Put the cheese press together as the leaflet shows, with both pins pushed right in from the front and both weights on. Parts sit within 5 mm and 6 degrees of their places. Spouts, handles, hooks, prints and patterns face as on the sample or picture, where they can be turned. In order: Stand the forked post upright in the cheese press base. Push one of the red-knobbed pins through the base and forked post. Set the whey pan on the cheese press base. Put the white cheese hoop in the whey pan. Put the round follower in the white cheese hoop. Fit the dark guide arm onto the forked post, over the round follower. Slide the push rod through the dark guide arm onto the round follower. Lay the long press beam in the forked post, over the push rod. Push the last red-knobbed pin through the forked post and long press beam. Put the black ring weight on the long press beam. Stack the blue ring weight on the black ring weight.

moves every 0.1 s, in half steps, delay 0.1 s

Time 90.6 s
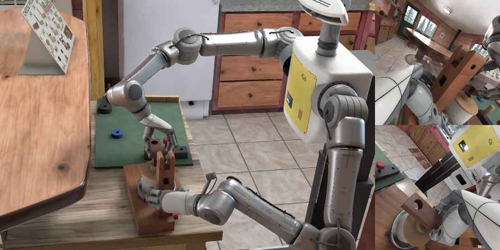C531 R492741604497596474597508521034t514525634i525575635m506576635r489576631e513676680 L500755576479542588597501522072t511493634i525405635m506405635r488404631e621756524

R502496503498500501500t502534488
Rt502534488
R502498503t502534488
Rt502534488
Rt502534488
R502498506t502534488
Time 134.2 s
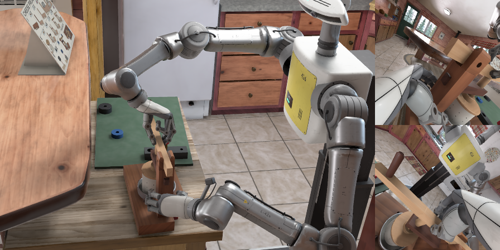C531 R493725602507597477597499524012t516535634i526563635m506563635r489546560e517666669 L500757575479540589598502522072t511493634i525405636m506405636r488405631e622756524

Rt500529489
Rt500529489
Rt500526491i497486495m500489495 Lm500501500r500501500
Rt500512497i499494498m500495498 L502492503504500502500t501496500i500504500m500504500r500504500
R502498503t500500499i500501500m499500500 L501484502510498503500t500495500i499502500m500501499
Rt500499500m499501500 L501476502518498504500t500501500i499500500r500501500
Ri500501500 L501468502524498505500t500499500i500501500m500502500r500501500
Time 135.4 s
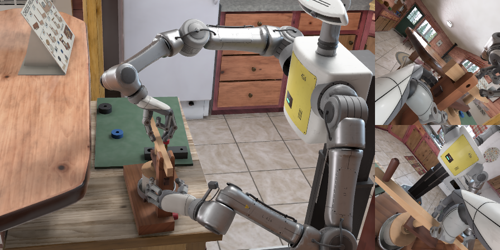C531 R493721602506597477597499523023t515530634i526568636m506569635r489546561e517664670 L499745575476511596597501524065t512490634i525408636m507408635r488408631e623758526

R525470534502506499500t499496500r500499506e495460541 L501478504517498503500
R537482554504512499500r500499505 L501486504511500502500
R552490574507520500500r500499505 L502492503504500502500
R561500587506526498500
R559508593508528497500 L502498503
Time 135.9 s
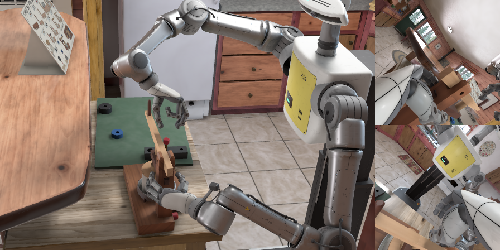C531 R503716616503598480600499509037t514524634i525578636m507577635r489544571e515648694 L499741575475500597597501525064t512489634i525409636m507409635r488408631e624761529

R549518598509528496500
R541526599510528497500
R528534599509528498500e513492595
R513540599508528497500e514500587
R497548597509528496500
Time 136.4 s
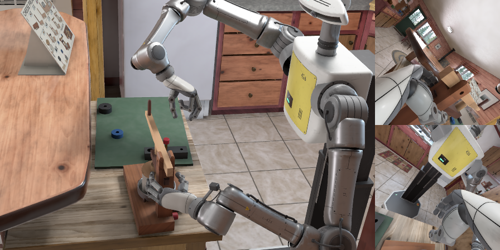C531 R512722639500599487599498486037t514524634i525578636m507577635r489544571e517644716 L499741575475500597597501525064t512489634i525409636m507409635r488408631e624761529

R480554591510528497500
R468560581509528498500
R459564572509526498500
R456570562509526498500
R458574551510526500500
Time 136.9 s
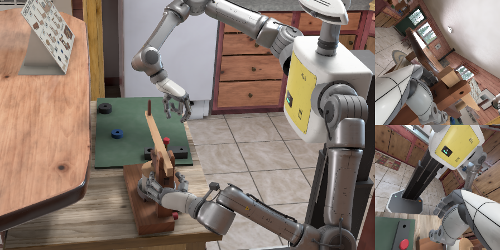C531 R504738661500600495592498461037t514524634i525578636m507577635r489544571e520650734 L499741575475500597597501525064t512489634i525409636m507409635r488408631e623761529

R467570536508520501500
R479562523504514502500
R493546510501508502500
R499530506
R503514500e495506489
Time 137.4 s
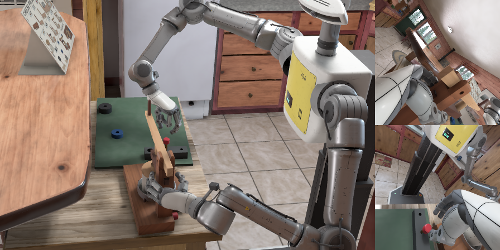C531 R498754668500600499586500449037t514524634i525578636m507577635r489544571e518660736 L499741576475500597597501525064t512489634i525409636m507409635r488408631e624761529

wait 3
R501498502
hold
hold
R502498499 L502498503
hold
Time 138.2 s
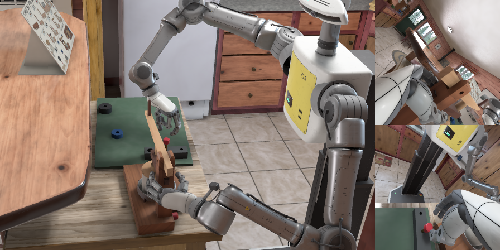C531 R498755668499600499586500449037t514524634i525578636m507577635r489544571e518660735 L499741575475500597597501525064t512489634i525409636m507409635r488408631e624761529

hold
L501498502
hold
R501502502
R502512503 L502496499
R502524503502500499500 L503496498499502498500
R501536504
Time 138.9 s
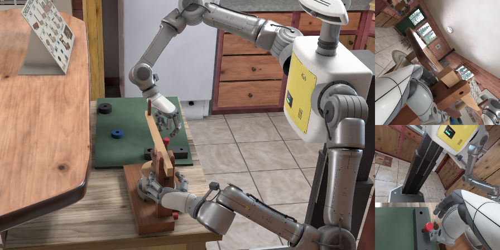C531 R498757668500600500586500449037t514524634i525578636m507577635r489544571e517661735 L499741575475500597597500525064t512489634i525409636m507409635r488408631e623761529

R501542502
R504536502
R503522500
R501508502
hold
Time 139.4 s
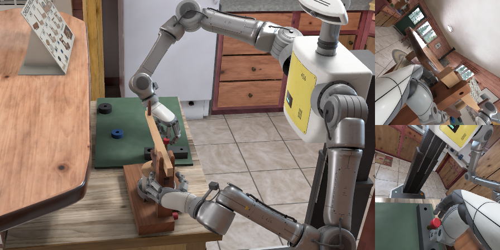C531 R498766668500600500586500449037t514524634i525578636m507577635r489544571e516667734 L499741575476501597597500524064t512489634i525409636m507409635r488408631e623760529

hold
Ri500499500m500499500 Lr500501500
Rt501504500i500495500m500496500 Lt501497500i500504500m500504500r500504500
Rt501507500i500492500m500492500 Lt501493500i500507500m500508500r500508500
Rt502510500i500489500m500490500 Lt502490500i500510500m500510500r500510500
Rt502510501m500489500 Lt502489500i500511500m500511500r500511500
Rt501509501i500494500m500495500 Lt502490500i500511500m500511500r500511500
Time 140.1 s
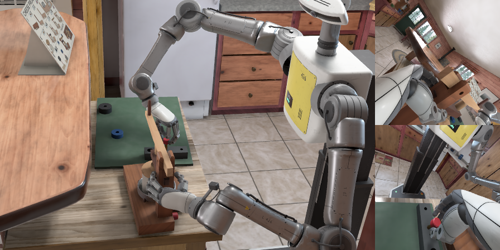C531 R497766668500600500586500449021t515531634i525568636m507569636r489544571e516667734 L499741575476501597597500524048t513482634i525417636m507417635r488417631e623760529

Rt500501499i500498499m500498499 Lt500499500i500501500m499500500r501500500
Rt501514494i499493497m499493495r500500498 Lt501485497i499506498m499502499r500502500
Rt502522491i498489496m499488494r500500497 Lt503471492i499512496m499504497r500503499
Rt501518494i499493498m499491496r500500497 Lt503465489i498518495m500509497
Rt501520493i498491497m500489496r500500497 Lt503468490r500505499
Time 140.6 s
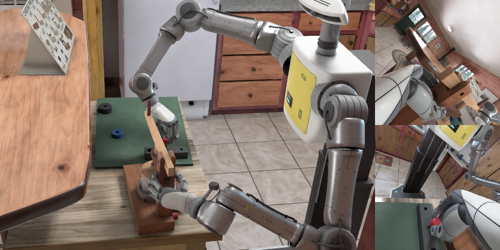C531 R497766668500600500586500449016t516534634i525564635m507567635r489544570e516667734 L499741575476501597597500524043t514479634i525420635m506419635r488419631e623760529

Rt501520493r500500497 Lt503466490i498521495m500512497
Rt502522492i498489496m500487495r500500497 Lt503467490
Rt502522493m499487495r500500497 Lt503467490
Rt501522493r500501497 Lt503466490
Rt501522492r500501497 Lt503466490i499520495
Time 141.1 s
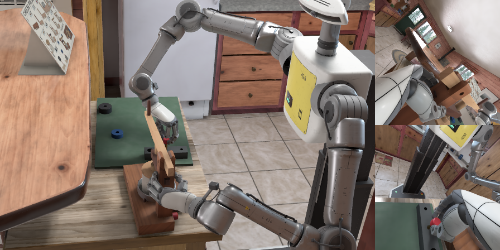C531 R497766668500600500586500449015t516534634i525564635m507567635r489544565e516667734 L499741575476501597597500524042t514479634i524421635m506420635r488420631e623760529

R504490502t501522492i498490497r500501497 L503500500t503466490
R504478502t501522492 L503502500t503466490
R503460500t501522492r500501498 L503506500t503466489
R503444498t501522492 L503508500t503466490
R508440487495504504500t501521493r500501499 L503512500t503466490
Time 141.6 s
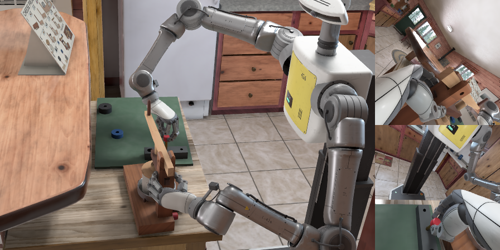C531 R498760668500600500586500449015t516534634i525564635m506567635r489546561e517662735 L499741575476500597597500524042t514478634i525421635m507420635r489420631e623760529

R517448475489508505500t501524491i498489496m500487494 L503514500t502467490
R524458465483514510500t502527489i498487495m500485493 L503516500t502467490
R526468461477518512500t502529488i498486495m499484493 L501518502t503466490
R528472460473520515500t502529488 L503518500t503466490
R528476460472522516500t502529488 Lt503466490
